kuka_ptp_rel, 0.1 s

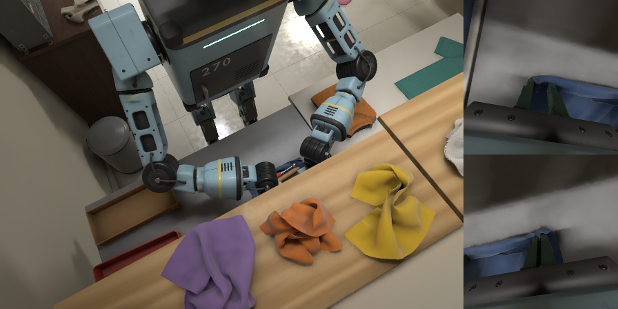R joints 58 19 -75 88 27 -78 68, 489 -68 27, 38 -1 -92, -1 -100 1, 4. L joints 57 26 -75 92 30 -74 66, 483 114 18, 37 0 -93, -1 -100 0, 26. Torso joints 498. Base. Camera 610 -234 1045, -35 13 -93, 47 88 -6

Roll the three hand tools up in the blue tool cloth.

R: GRIP(4.4)
L: PTP_REL {A1 0.52, A2 0.82, A3 0.55, A4 2.48, A5 0.62, A6 -1.95, A7 0.28}
L: GRIP(30.2)
